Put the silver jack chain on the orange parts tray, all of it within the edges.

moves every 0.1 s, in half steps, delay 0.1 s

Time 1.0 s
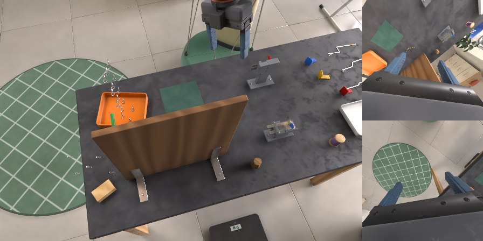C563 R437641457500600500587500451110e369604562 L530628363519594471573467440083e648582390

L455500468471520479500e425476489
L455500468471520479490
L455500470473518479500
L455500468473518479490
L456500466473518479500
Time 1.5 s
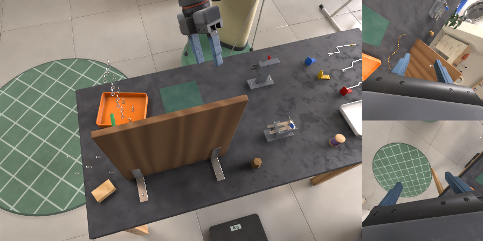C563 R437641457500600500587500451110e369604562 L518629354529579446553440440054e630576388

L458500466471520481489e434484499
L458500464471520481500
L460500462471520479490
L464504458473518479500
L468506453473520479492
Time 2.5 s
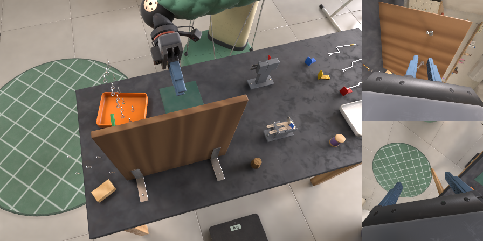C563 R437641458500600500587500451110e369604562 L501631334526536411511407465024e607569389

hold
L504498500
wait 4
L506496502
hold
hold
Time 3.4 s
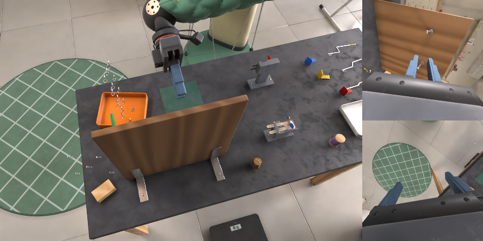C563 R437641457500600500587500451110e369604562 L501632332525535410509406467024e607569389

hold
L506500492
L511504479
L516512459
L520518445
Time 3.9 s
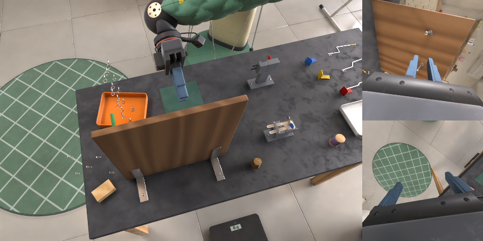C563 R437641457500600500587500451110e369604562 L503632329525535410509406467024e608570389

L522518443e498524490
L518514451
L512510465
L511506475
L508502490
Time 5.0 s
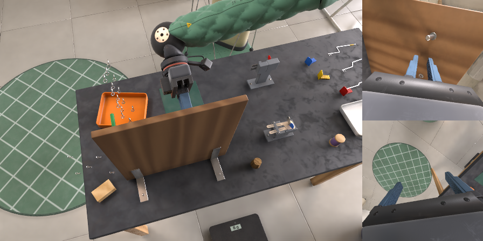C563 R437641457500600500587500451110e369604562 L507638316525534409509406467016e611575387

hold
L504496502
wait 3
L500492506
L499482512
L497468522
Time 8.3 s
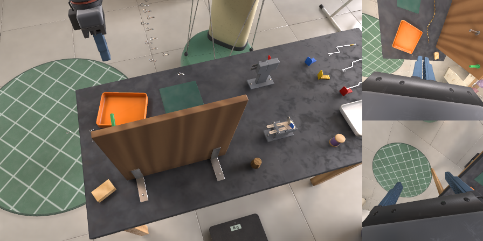C563 R437641458500600500587500451110e369604561 L454623355508595470526469409004e576577389

hold
hold
L504506502502500500500
L504518502504500500500
L502538502506500502500
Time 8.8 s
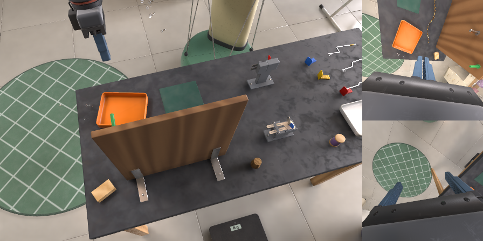C563 R437641458500600500587500451110e369604561 L454623355508595470526469408004e576578389

L500552502506500504500e485538489
L498566502508500504500e485542489
L494566502510500502500
L490570504510500502500
L486568505508500504500
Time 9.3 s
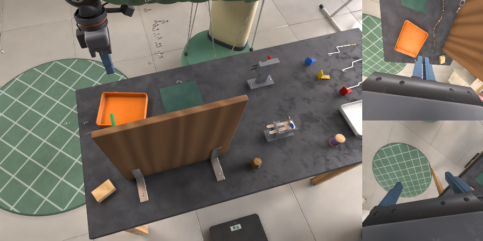C563 R437641457500600500587500451110e369604561 L453638355507597477526476407004e576585387

L484568503508500504500
L482568503510500504500e466552496
L482568503510500504500e466548497
L486566503508500504500
L494568502508500504500
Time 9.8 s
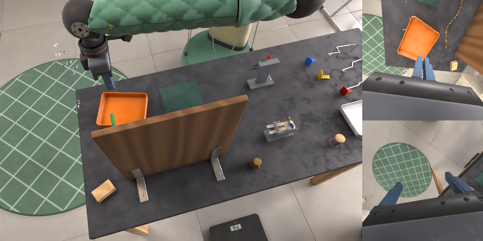C563 R437641457500600500587500451110e369604561 L448657356504599485527485405004e572597384

L498570502510500504500
L504570502510500504500
L510568502508502504500e492548494
L512564501508502504500
L514560503508500502500
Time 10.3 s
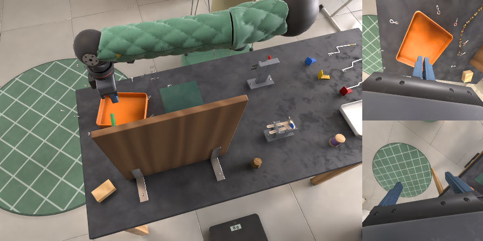C563 R437641457500600500587500451110e369604561 L448675356502600494527493404004e572609382

L512550501506498502500
L510542502506500502500
L508528500
L508522502504500502500
L506510502
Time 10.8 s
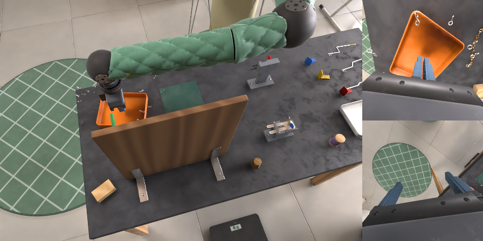C563 R437641457500600500587500451110e369604561 L450689356501600500527499404004e574617381

hold
hold
hold
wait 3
L500496500
hold
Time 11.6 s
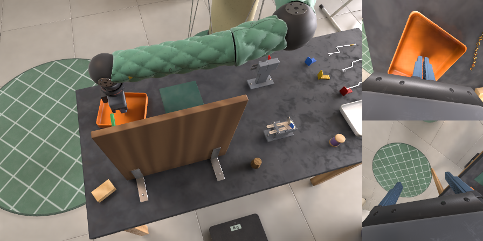C563 R437641457500600500587500451110e369604561 L450690356500600501527501404004e574619380

L502496502
hold
hold
L502496500500500500526
hold
hold
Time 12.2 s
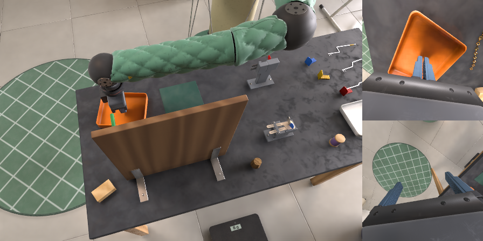C563 R437641457500600500587500451110e369604561 L450690356500600501527501404004e574619380

hold
hold
hold
L502492502
L502482502
L502464502e484488505
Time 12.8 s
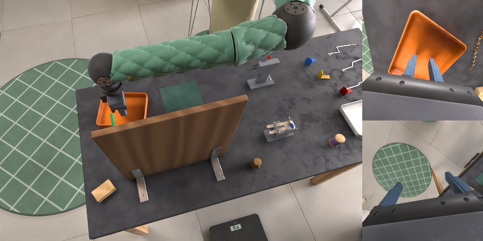C563 R437641457500600500587500451110e369604561 L450690356500600501527501404030e574618380

L504444500e484480505
L504422502e488468507
L504410502
L502406500
L502418500
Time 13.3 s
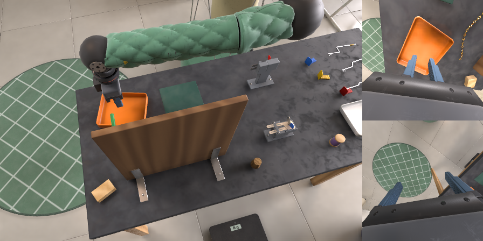C563 R437641458500600500587500451110e369604562 L450672356500600500527500404030e575610381

L502436502
L502456502e482486507
L502472500
hold
hold
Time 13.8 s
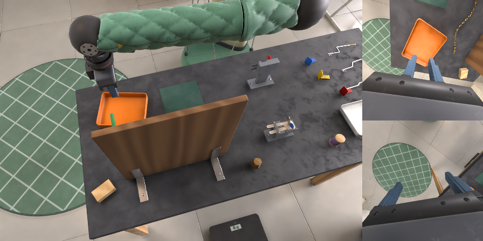C563 R437641457500600500587500451110e369603561 L450660356500600500527500404030e575603382

hold
hold
L504496502
hold
hold
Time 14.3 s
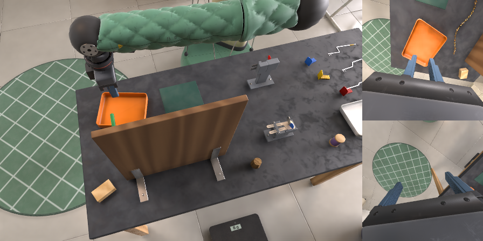C563 R437641457500600500587500451110e369604561 L450660356500600501527501404030e575603382

hold
hold
hold
hold
hold
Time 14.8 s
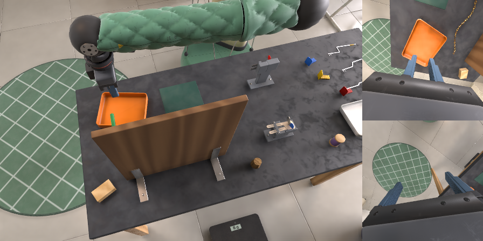C563 R437641457500600500587500451110e369604561 L450660356500600501527501404030e575603382

done
